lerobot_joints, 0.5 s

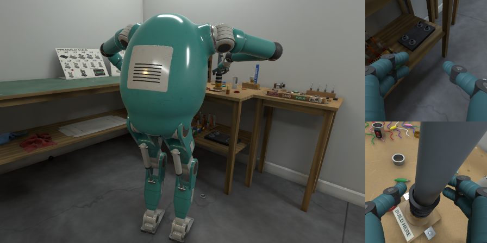R joints 76 69 -62 110 36 -37 130, 638 -146 915, 75 41 -52, 58 -79 20, 53, tips 0 -38 146, 12 31 146, -12 32 147. L joints 65 75 -94 109 -124 -11 -102, 421 161 707, 35 -76 -55, -93 -30 -19, 50, tips 0 34 145, 12 -33 146, -12 -33 147. Torso joints 426. Base. Camera -993 -399 1074, 90 29 -32, 32 -95 3
{"right_j1.pos": 75.8, "right_j2.pos": 68.8, "right_j3.pos": -61.5, "right_j4.pos": 109.9, "right_j5.pos": 35.8, "right_j6.pos": -37.0, "right_j7.pos": 129.7, "right_grip.pos": 42, "right_thumb_x.pos": 0.0, "right_thumb_y.pos": -37.7, "right_thumb_z.pos": 145.8, "right_index_x.pos": 11.5, "right_index_y.pos": 31.4, "right_index_z.pos": 146.3, "right_middle_x.pos": -11.5, "right_middle_y.pos": 32.5, "right_middle_z.pos": 147.0, "left_j1.pos": 64.9, "left_j2.pos": 75.2, "left_j3.pos": -94.1, "left_j4.pos": 109.4, "left_j5.pos": -124.4, "left_j6.pos": -10.8, "left_j7.pos": -101.9, "left_grip.pos": 39, "left_thumb_x.pos": 0.0, "left_thumb_y.pos": 33.7, "left_thumb_z.pos": 145.3, "left_index_x.pos": 11.5, "left_index_y.pos": -32.9, "left_index_z.pos": 146.4, "left_middle_x.pos": -11.5, "left_middle_y.pos": -33.1, "left_middle_z.pos": 146.5, "t1.pos": 426.1, "forward.pos": 0.0, "left.pos": 0.0, "turn_left.pos": 0.0}

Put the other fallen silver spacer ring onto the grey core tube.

{"right_j1.pos": 74.4, "right_j2.pos": 71.3, "right_j3.pos": -60.5, "right_j4.pos": 113.1, "right_j5.pos": 35.5, "right_j6.pos": -37.4, "right_j7.pos": 130.6, "right_grip.pos": 43, "right_thumb_x.pos": 0.0, "right_thumb_y.pos": -35.7, "right_thumb_z.pos": 145.8, "right_index_x.pos": 11.5, "right_index_y.pos": 34.7, "right_index_z.pos": 146.1, "right_middle_x.pos": -11.5, "right_middle_y.pos": 35.1, "right_middle_z.pos": 147.0, "left_j1.pos": 64.8, "left_j2.pos": 75.2, "left_j3.pos": -94.0, "left_j4.pos": 109.4, "left_j5.pos": -124.3, "left_j6.pos": -10.7, "left_j7.pos": -102.0, "left_grip.pos": 40, "left_thumb_x.pos": 0.0, "left_thumb_y.pos": 34.5, "left_thumb_z.pos": 145.3, "left_index_x.pos": 11.5, "left_index_y.pos": -32.7, "left_index_z.pos": 146.3, "left_middle_x.pos": -11.5, "left_middle_y.pos": -33.4, "left_middle_z.pos": 146.5, "t1.pos": 426.1, "forward.pos": 0.0, "left.pos": 0.0, "turn_left.pos": 0.0}
